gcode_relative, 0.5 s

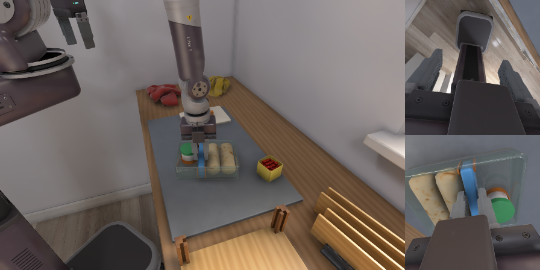R 301 -389 70, 2 -3 -100, -56 83 -4, 20. L 281 54 347, 0 0 -100, 0 -100 0, 94. Base. Camera -95 -681 494, 66 47 -58, 56 -82 -3

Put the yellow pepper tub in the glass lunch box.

T1 G91 G1 X10.5 Y-19.6 Z36.0 A0.3 B0.4 C3.5 S60.2
T2 G91 G1 X-0.3 Y0.5 Z0.1
